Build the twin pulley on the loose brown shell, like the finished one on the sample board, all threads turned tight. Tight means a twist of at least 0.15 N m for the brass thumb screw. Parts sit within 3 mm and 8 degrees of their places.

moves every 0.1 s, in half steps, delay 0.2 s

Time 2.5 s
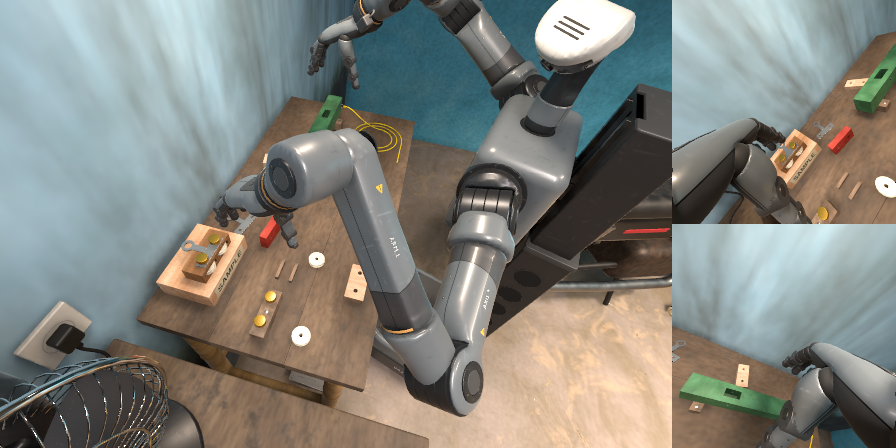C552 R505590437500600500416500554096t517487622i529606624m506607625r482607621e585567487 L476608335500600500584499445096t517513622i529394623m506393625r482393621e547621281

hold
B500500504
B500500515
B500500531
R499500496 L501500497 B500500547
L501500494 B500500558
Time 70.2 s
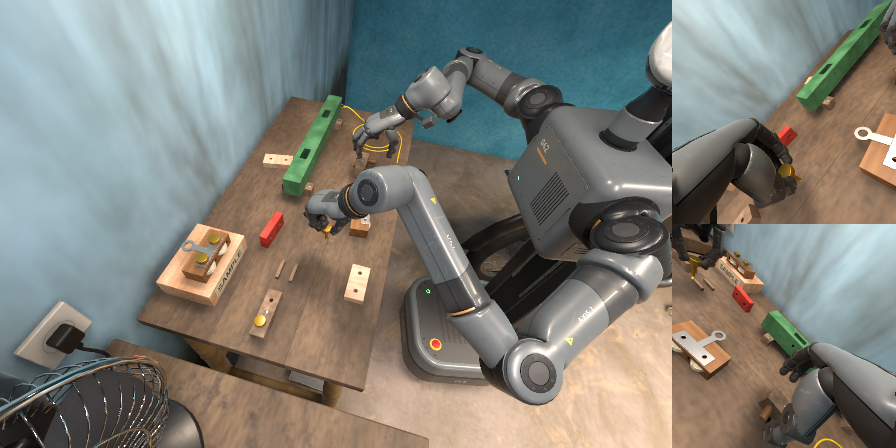C552 R537640431500600500400500503068t517504624i527589625m506589625r487540567e612610505 L510640367499600500584500446015t517469623i525437624m506437624r486458557e580628287

L569500582
L566500581
L564504578499502498500
L557514568
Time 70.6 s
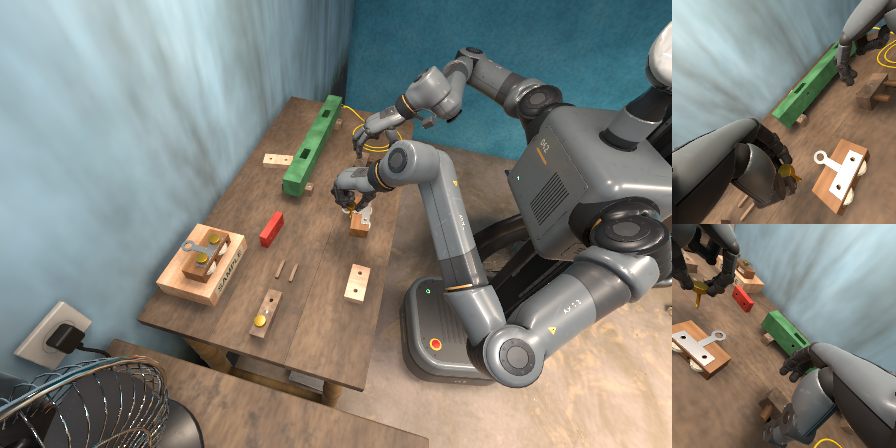C552 R537640431500600500400500503068t517504624i527589625m506589625r487540567e612610505 L523640383500600500584500446015t517469623i525437624m506437624r486458557e575630295

L535528542
L513538516
L501526502
L499510498
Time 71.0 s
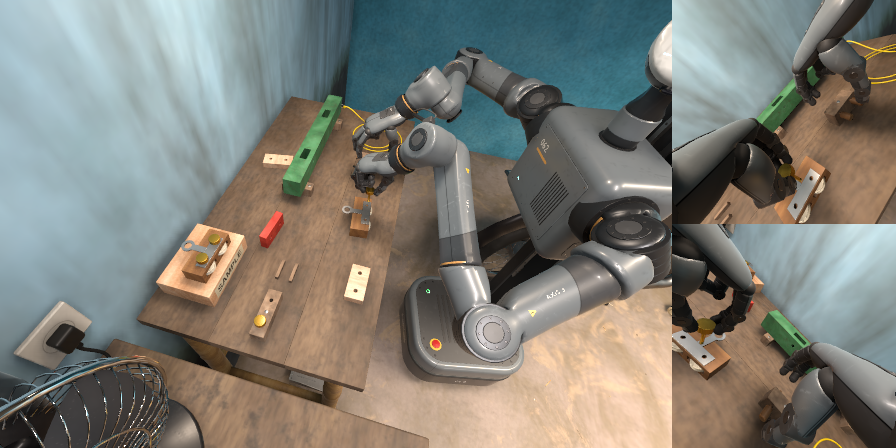C552 R537640431500600500400500503068t517504624i527589625m506589625r487540567e612610505 L533644395500600499584499445015t517469623i525437624m506437624r486458557e574633300

hold
hold
hold
L499498498501500502500
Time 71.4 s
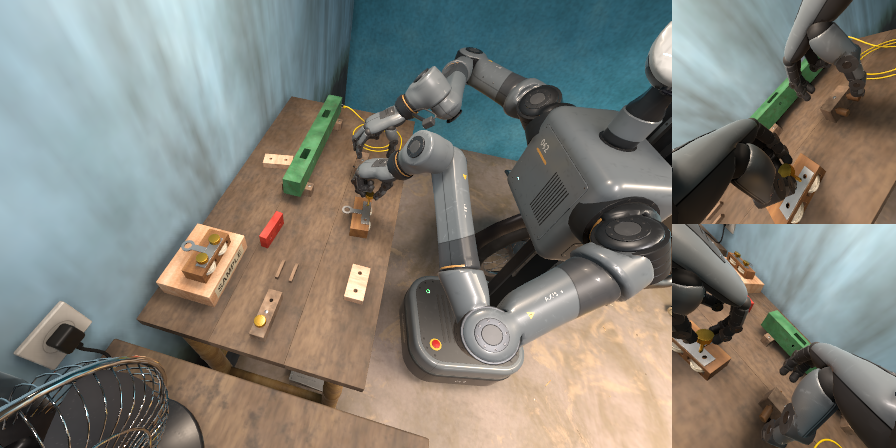C552 R537640431500600500400500503068t517504624i527589625m506589625r487540567e612610505 L533646395501600500583499445015t517469623i525437624m506437624r486458557e574633300

hold
hold
hold
L499502498
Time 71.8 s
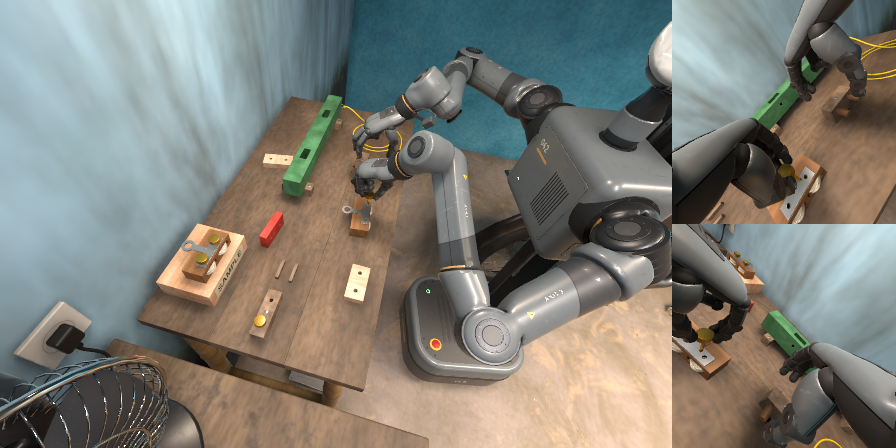C552 R537640431500600500400500503068t517504624i527589625m506589625r487540567e612610505 L533646395500600500583500445015t517469623i525437624m506437624r486458557e574633300

L495506496
L495506496
L496506498
L498506501
L500506500
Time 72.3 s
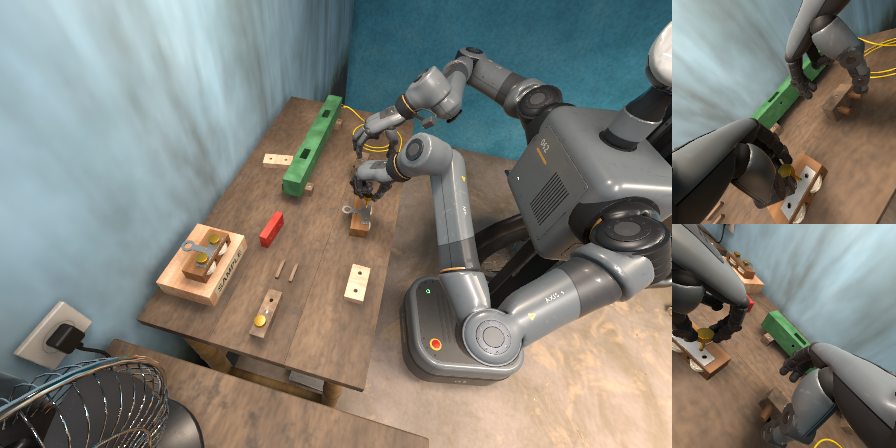C552 R537640431500600500400500503068t517504624i527589625m506589625r487540567e612610505 L532647394500600500583500445015t517469623i525437624m506437624r486458557e575634299

L502506499
L500506500
L500500500
hold
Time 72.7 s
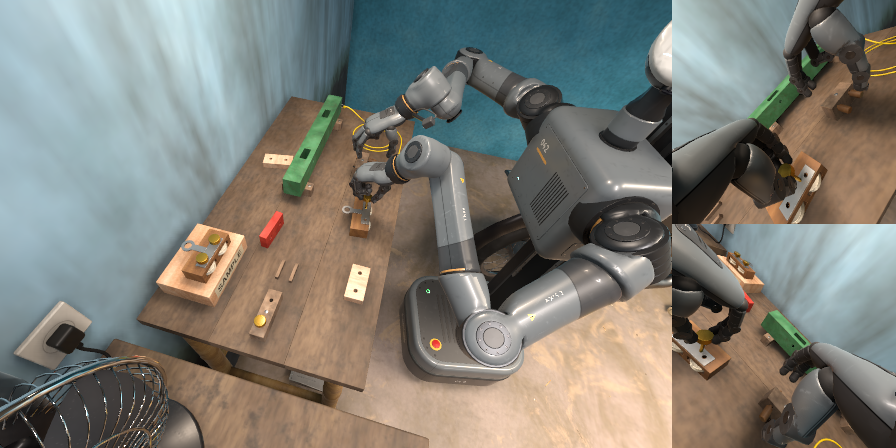C552 R537640431500600500400500503068t517504624i527589625m506589625r487540567e612610505 L532648394500600500583500445015t517469623i525437624m506437624r486458557e575635299

hold
hold
hold
hold
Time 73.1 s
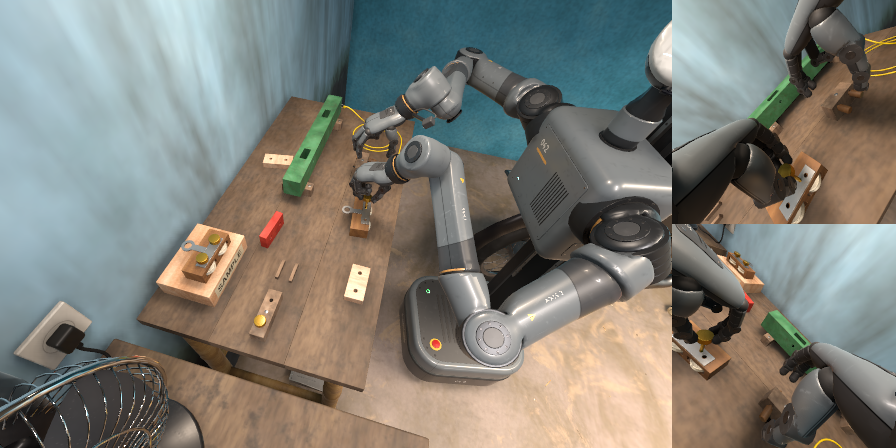C552 R537640431500600500400500503068t517504624i527589625m506589625r487540567e612610505 L532648394500600500583500445015t517469623i525437624m506437624r486458557e575634299

hold
L500498500
L501494502
L502492506499500498500t501489497i500506498m500506497
L501494509t500492498i500505499m500505498
L502498511
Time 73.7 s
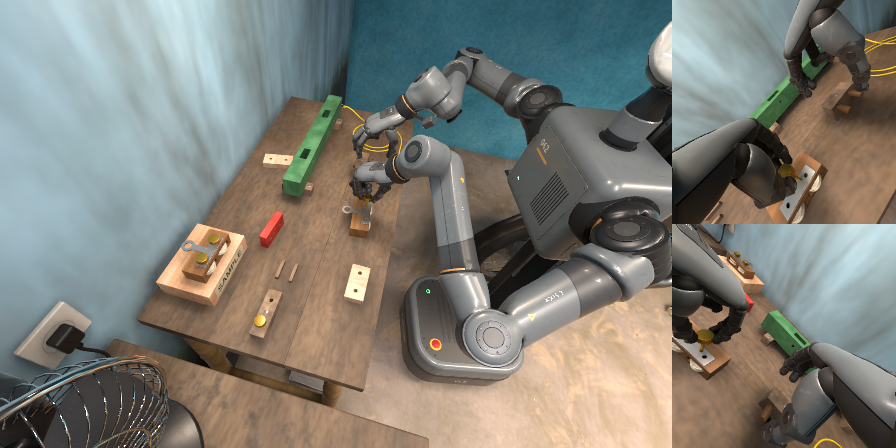C552 R537640431500600500400500503068t517504624i527589625m506589625r487540567e612610505 L532648395500600500583500445015t517469623i525437624m506437624r486458557e575634300

L502500511
L502502506t501491498
L499504503
L500506500
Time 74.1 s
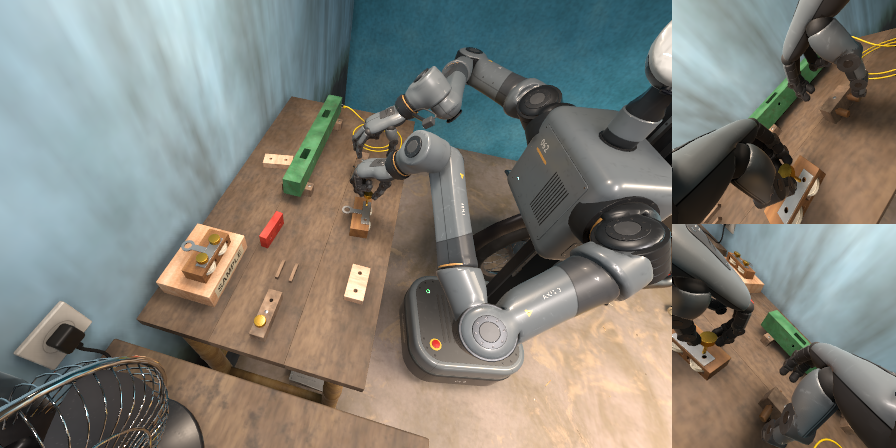C552 R537640431500600500400500503068t517504624i527589625m506589625r487540567e612610505 L532647397501600500583499445016t516469623i525437624m506437624r486458557e574634302

L499506498
L499506498
L499508498
L499512498t501490498
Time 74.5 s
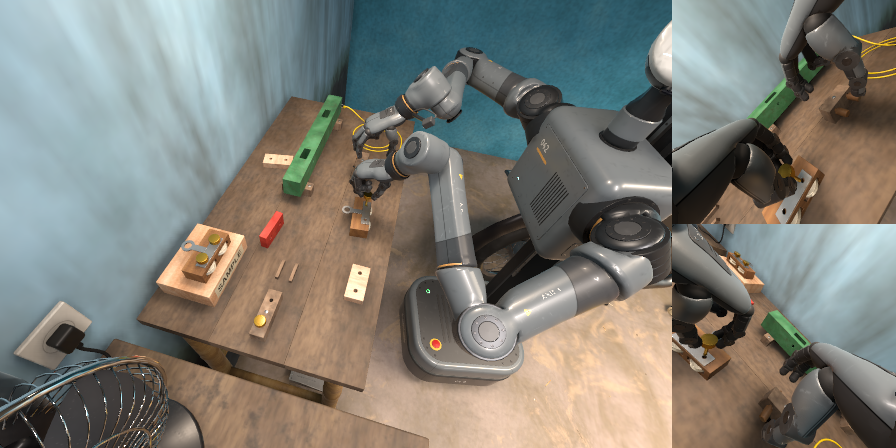C552 R537640431500600500400500503068t517504624i527589625m506589625r487540567e612610505 L532648397500600500583499445016t516470623i525437624m506437624r486458557e574634302

L500500500500500500500t502487496i500506498m500506497
hold
hold
hold
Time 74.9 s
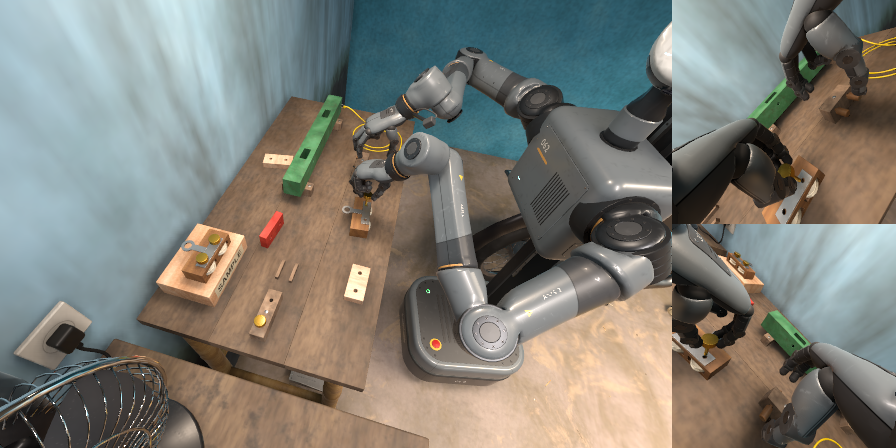C552 R537640431500600500400500503068t517504624i527589625m506589625r487540567e612610505 L532648397500600500583500445015t517469623i525437624m506437624r486458557e574634301

L500500500m500506498
hold
Lt501490497m500505498
L499494498t501491498i500505499
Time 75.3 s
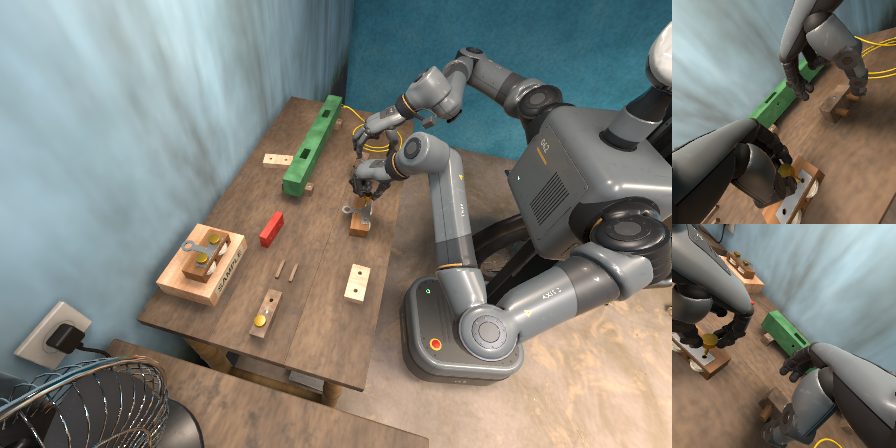C552 R537640431500600500400500503068t517504624i527589625m506589625r487540567e612610505 L532648397500600500583500445015t517469623i525437624m506437624r486458557e574634302

L501488497
L503486493m500505499
L505492489
L503496491
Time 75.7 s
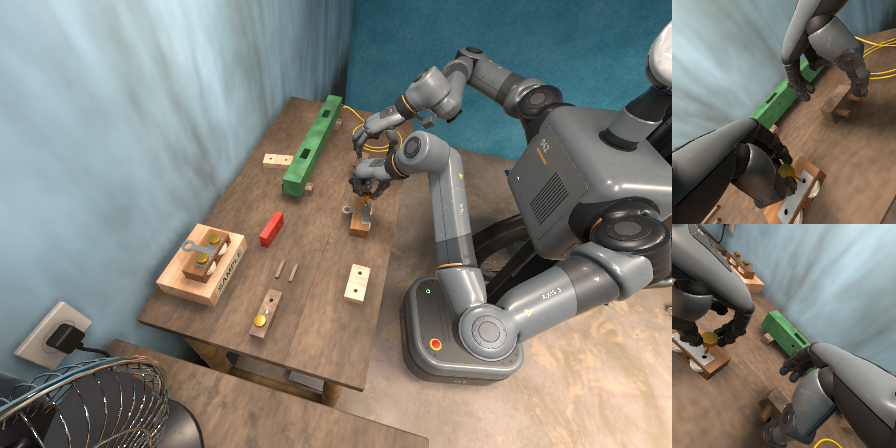C552 R537640431500600500400500503068t517504624i527589625m506589625r487540567e612610505 L532647396500600500583500445016t517470623i525437625m506437624r486458557e574634301

hold
hold
L500500500
hold
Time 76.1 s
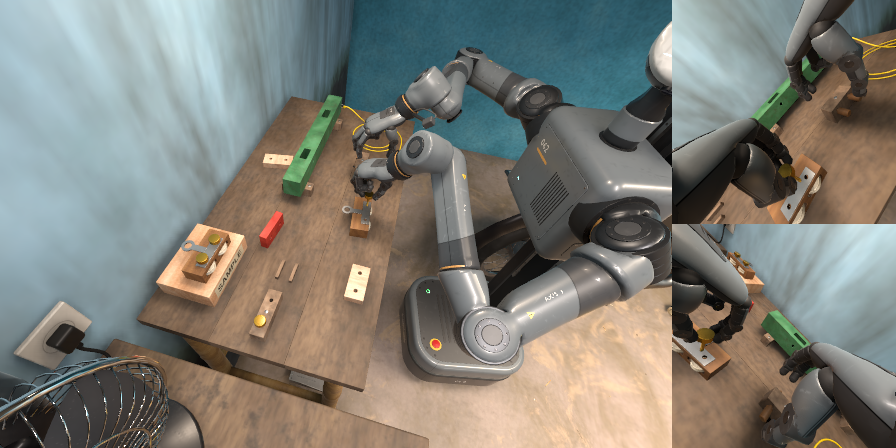C552 R537640431500600500400500503068t517504624i527589625m506589625r487540567e612610505 L533646395500600500583500445016t517469623i525437625m506437624r486458557e574634300

hold
L501500502
L501502504
L501504509
L502504511
L503504508
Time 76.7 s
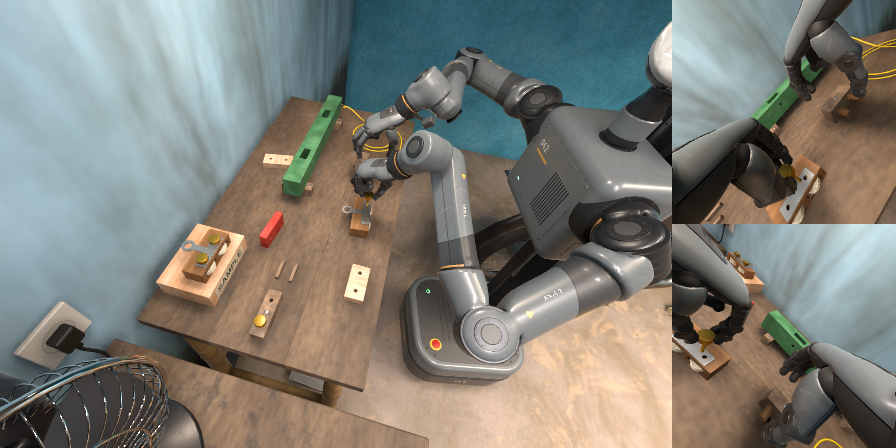C552 R537640431500600500400500503068t517504624i527589625m506589625r487540567e612610505 L533647396500600500583500445016t517469623i525437625m506437624r486458557e574634301

L501506504
L499508503
L498506501
L499506498
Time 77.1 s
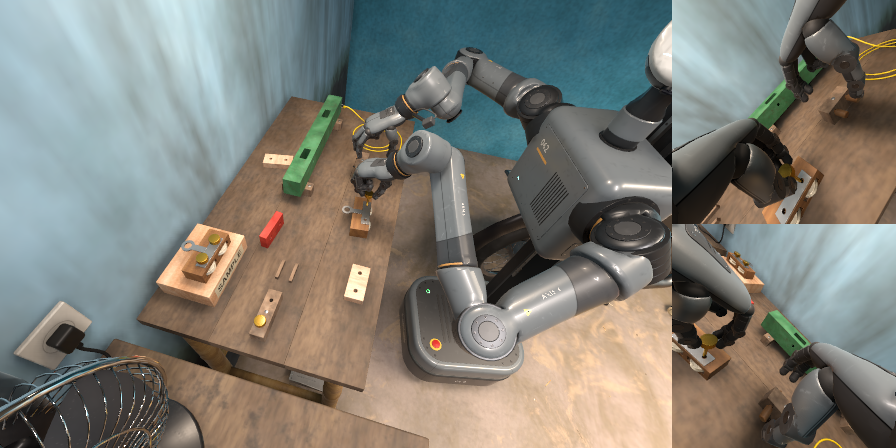C552 R537640431500600500400500503068t517504624i527589625m506589625r487540567e612610505 L533648397500600500583500445016t517469623i525437625m506437624r486458557e574634302

L499506498
L499506498
L499508498
L499510498
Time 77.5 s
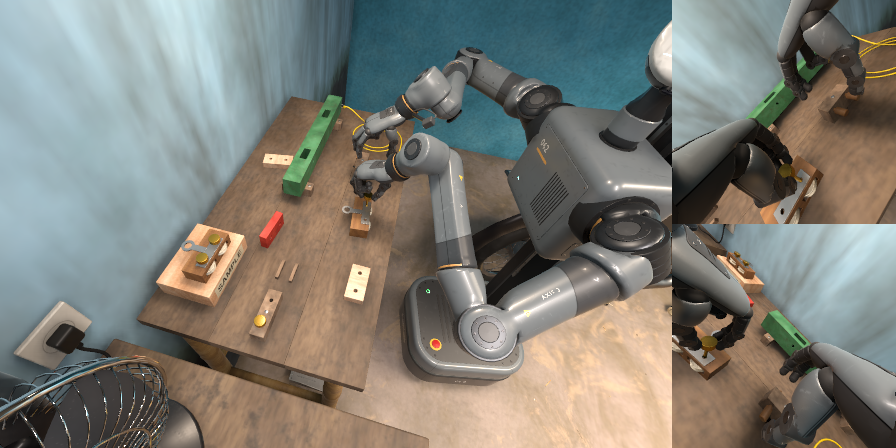C552 R537640431500600500400500503068t517504624i527589625m506589625r487540567e612610505 L533650397500600500583500445016t517469623i525437625m506437624r486458557e574635301

L500512500
L500512500
L500510500
L500510500
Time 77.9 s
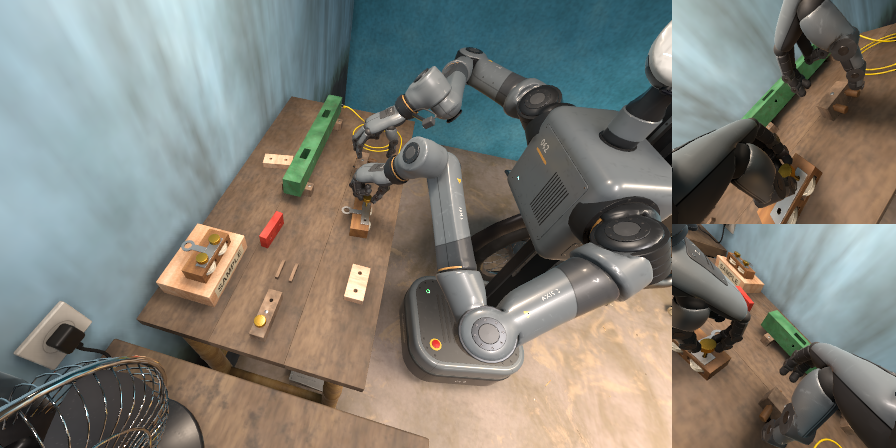C552 R537640431500600500400500503068t517504624i527589625m506589625r487540567e612610505 L532652397500600500583500445016t517469623i525437625m506437624r486458557e575636301

L500510500
L502510499
L502510499
L500512500
